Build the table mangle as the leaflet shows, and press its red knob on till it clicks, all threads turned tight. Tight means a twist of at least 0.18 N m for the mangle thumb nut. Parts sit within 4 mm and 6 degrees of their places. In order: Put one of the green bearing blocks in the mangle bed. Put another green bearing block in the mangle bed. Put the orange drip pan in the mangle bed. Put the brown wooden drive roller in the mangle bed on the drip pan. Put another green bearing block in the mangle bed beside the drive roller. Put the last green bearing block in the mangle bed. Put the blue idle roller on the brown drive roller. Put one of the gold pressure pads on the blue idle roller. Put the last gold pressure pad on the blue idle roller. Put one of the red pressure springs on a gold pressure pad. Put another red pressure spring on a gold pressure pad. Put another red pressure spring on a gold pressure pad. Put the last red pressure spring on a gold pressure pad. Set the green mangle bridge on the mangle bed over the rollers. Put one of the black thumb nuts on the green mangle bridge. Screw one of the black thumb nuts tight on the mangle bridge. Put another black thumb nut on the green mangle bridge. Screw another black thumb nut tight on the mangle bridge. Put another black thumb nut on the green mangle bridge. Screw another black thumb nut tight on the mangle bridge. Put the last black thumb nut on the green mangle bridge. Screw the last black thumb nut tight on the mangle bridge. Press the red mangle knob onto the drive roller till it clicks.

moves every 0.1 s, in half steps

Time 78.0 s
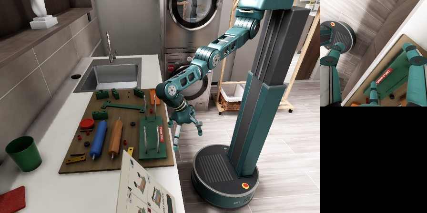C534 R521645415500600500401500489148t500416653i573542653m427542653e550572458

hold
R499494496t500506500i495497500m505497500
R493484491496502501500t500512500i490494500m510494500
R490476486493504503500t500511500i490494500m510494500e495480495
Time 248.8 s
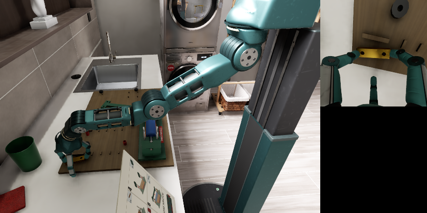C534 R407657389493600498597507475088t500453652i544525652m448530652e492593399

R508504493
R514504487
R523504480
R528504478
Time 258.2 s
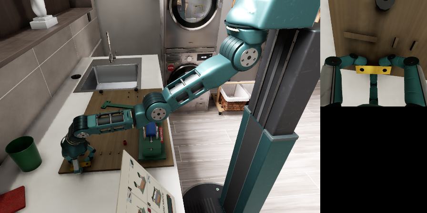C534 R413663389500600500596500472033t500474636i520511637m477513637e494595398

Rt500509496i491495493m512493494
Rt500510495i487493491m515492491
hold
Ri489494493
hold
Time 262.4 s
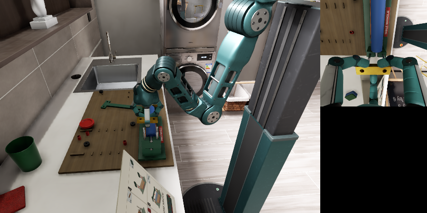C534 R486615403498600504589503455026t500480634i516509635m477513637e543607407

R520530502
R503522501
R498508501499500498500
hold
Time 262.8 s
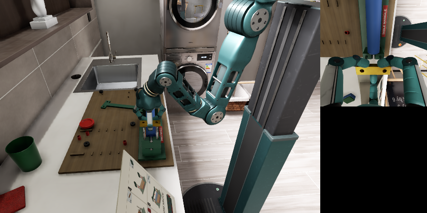C534 R487618404500600504589502455026t500480634i516509635m477513637e547608408

hold
R501500496497498499500
R500504494494498496500
R501508496494498496500
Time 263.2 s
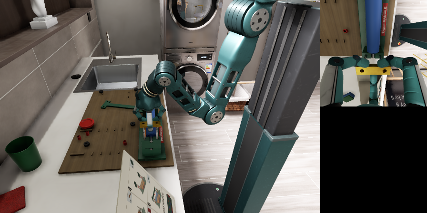C534 R488619403502600501590499456026t500480634i516509635m477513637e547608408

R499508496
R499510498
R502510499500498500500
R502512499
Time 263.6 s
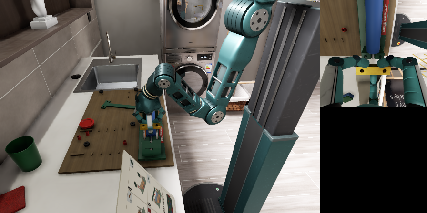C534 R488622402503600501590498457026t500480634i516509635m477513637e548608409

R500514500
R500520500
R500526500
R500528500
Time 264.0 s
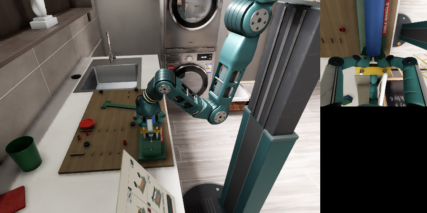C534 R487627402503600501590498457026t500480634i516509635m477513637e551609410

R500526500
R502516499
hold
R500498500
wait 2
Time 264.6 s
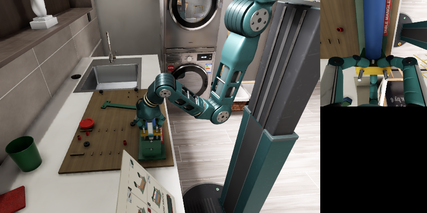C534 R488630402503600501590498457026t500480634i516509635m477513637e554609411

hold
R500512500
R500526500
R501520502
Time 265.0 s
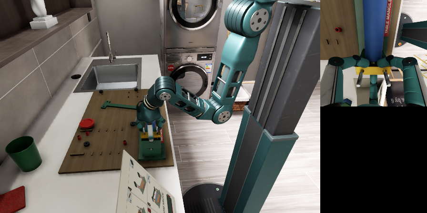C534 R488633402503600501590498457026t500480634i516509635m477513637e555609411

hold
R500500500
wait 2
Rt500500499i496498496m511494494
Rt500493501i505503500m502499498
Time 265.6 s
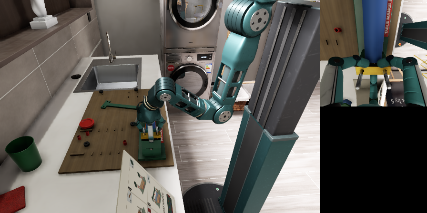C534 R488633402503600501590498457027t500480634i516509635m477513637e556609411

Rt500488503i511506502m496502500
Rt500489503i512507502m495503500
Rt500493501m495503500
R500496500t500498500m498501500
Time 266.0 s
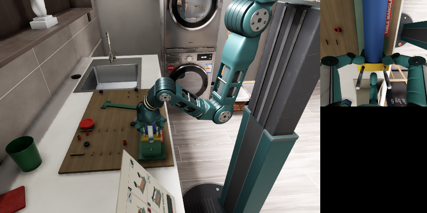C534 R488633402503600501590498457047t500468637i527516636m472516637e556609411

R500480500i501500500
R500462500
R500444500
R500438500
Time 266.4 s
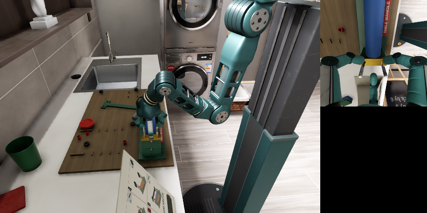C534 R488626402502600501590498457048t500467637i528516636m472516637e551609410

R500458500
R500484500
hold
hold
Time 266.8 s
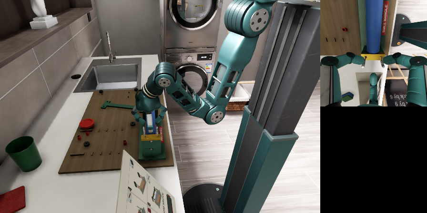C534 R488620402502600501590498457048t500467637i528516636m472516637e547608409

R490488501501500504500t500503500i497498500m502499500
R473476503503498508500t500508500i492496500m507496500
R451468504503498509500t500501499i498499499m501499499
R429466507506498511500t500504498i494496497m507496497
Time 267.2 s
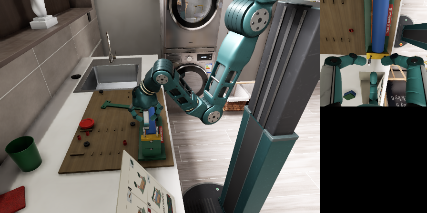C534 R482616403498600502591503458038t500472636i524514636m476514637e543607408

R401468512508498510500t500505500i497498500m504498500
R384474518508500510500t500504501
R372480526508500510500t500503501i498499501m502499501
R367488532507500508500t500501499i497498499m503498499
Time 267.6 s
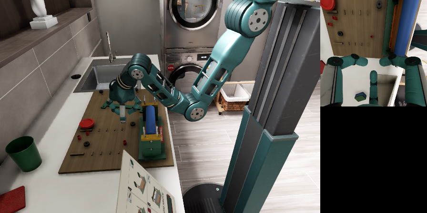C534 R458610407492599508591511459030t500476637i520512636m480512636e526600406

R368496540506500506500t500505496i492495495m509495495
R370502546504500505500t500500499i499500500m501499500
R373508556502500506500t500503499i496498498m504498498
R378516563t500498503i504502503m496502503
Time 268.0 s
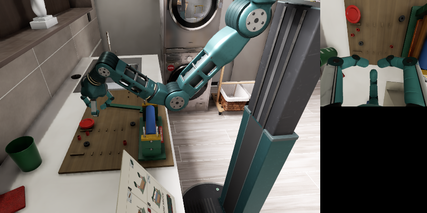C534 R431610417489599511590514459022t500479634i516509634m484509634e510589409

R386526570499500504500t500499502
R400534572497502503500m496502502
R421540567493504504500
R445542557493504504500
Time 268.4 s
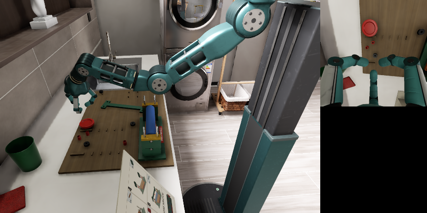C534 R409617431489599509590514458027t500478636i519511636m481511636e496575417

R469540540494502502500
R485534524
R495522510499500503500
hold
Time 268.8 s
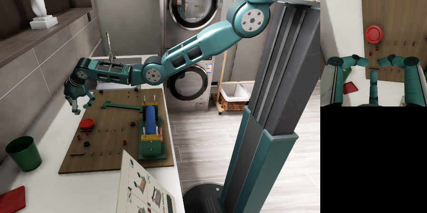C534 R405624437488599506589513457027t500478636i519511636m481511636e493570420

hold
hold
R500504500
R500516500e500516500
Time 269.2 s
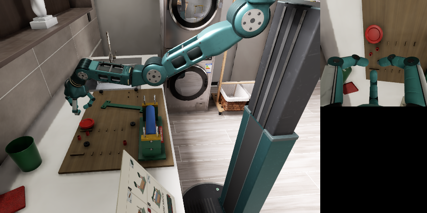C534 R405624437488599506589514457027t500478636i519511636m481511636e493570420

R500530500e500532500
R502544499e500542500
R499550498e500540500
R499546498e500540500
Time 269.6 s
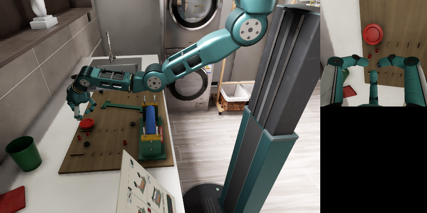C534 R405633437488599506589514456027t500478636i519511636m481511636e494578420

R500542500e500540500
R500536500e500540500
R500540500e500540500
R500540500e500540500
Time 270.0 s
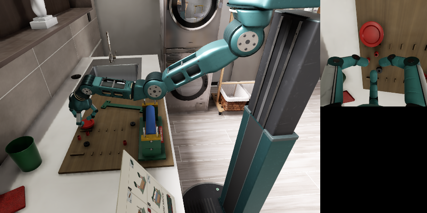C534 R405642437488599506589514456027t500478636i519511636m481511636e493586420

R500540500e500540500
R500538500e500540500
R500536500e500540500
R500524500e500540500
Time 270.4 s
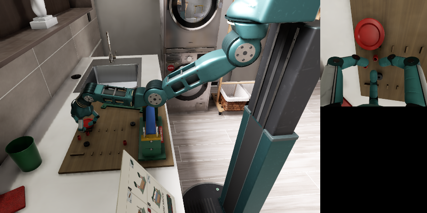C534 R405650437488599506589514457027t500478636i519511636m481511636e493595420

R500510500
hold
hold
hold
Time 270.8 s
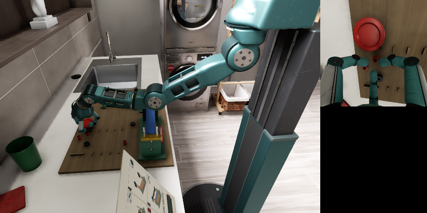C534 R405651437488599506589514457027t500478636i519511636m481511636e493598420

hold
R500524500
R499546498498502501500
R499550498
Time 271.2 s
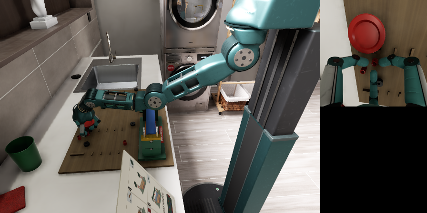C534 R405657437488599506589513456027t500478636i519511636m481511636e493597420

R498538501
R500522500
hold
hold
hold
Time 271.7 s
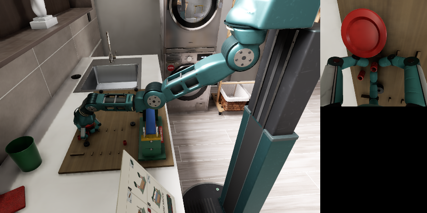C534 R405661437488599506589514456027t500478636i519511636m481511636e493596420

Rt500506500i496498500m504498500
hold
Rt500505500i496498500m504498500
Rt500504500i496498500m504497500
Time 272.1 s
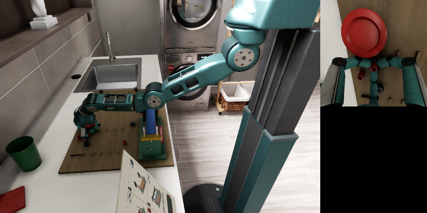C534 R405661437488599506589514456017t500484636i515509636m485509636e493596420

Rt500503500i496498500m504498500
Rt500504500i496498500m504497500
Rt500499500i498499500m501500500
Rt500501499i497498498m503498498
Rt500503496i494497495m506497495
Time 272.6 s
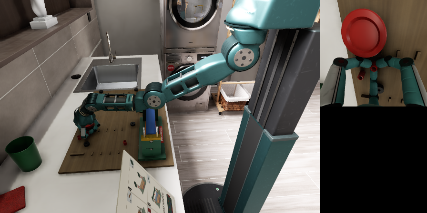C534 R405661437487599506589514456013t500486637i513507637m487507637e493596420

Rt500506496i493496494m508495494
Rt500505497
Rt500504498m507496495
Ri493496495
hold
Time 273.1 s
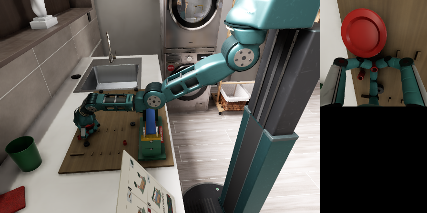C534 R405661437487599506589514456011t500487635i512507636m488507636e493596420

hold
R500496500
R500486500e500486500
R500472500e500468500
R500456500e500458500
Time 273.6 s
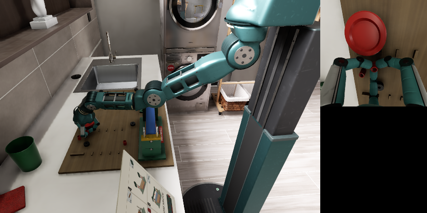C534 R405658437487599506589514456011t500487635i512507636m488507636e493593420

R502446499e502460499
R502448499e502460499
R502454499e500458500
R500456500e500456500
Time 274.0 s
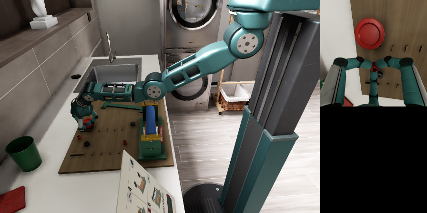C534 R405647437487599506589514456011t500487635i512507636m488507636e493585420

R500456500e500456500
R500460500t500503499e500456500
R500460500e500458500
R500460500e500458500
